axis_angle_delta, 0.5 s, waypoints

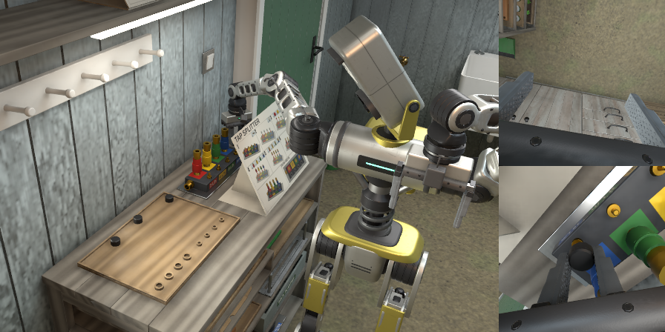R -328 -626 929, 1 0 -100, 84 -54 1, 28. L 380 135 1311, 0 0 -100, 0 100 0, 110. Base. Camera 1250 156 1857, -78 -35 -51, -44 89 6

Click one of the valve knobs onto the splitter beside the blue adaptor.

right position: -0.9 0.0 -0.6; rotation: -0.14 0.99 -0.06 0.4; gripper: 1.6
left position: 0.0 0.0 0.1; rotation: 0.36 -0.93 0.07 0.1
base: 0.0 0.0 0.0
